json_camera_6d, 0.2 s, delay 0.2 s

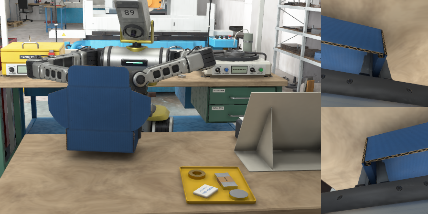R -318 97 1631, -3 99 13, 100 4 -6, 9. L -88 104 1618, -2 99 12, 100 3 -6, 9. Base. Camera 1433, 2 -97 -26
{"right": {"position": [-0.318, 0.097, 1.631], "rotation": [0.062, -0.124, 0.990, 0.998, 0.037, -0.058], "gripper": 0.009}, "left": {"position": [-0.088, 0.104, 1.618], "rotation": [0.062, -0.121, 0.991, 0.998, 0.032, -0.059], "gripper": 0.009}, "base": [0.000, 0.000, 0.000]}

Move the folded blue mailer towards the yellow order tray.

{"right": {"position": [-0.316, 0.097, 1.631], "rotation": [0.062, -0.120, 0.991, 0.998, 0.036, -0.058], "gripper": 0.000}, "left": {"position": [-0.088, 0.103, 1.619], "rotation": [0.063, -0.119, 0.991, 0.998, 0.034, -0.059], "gripper": 0.000}, "base": [0.034, -0.001, -0.030]}
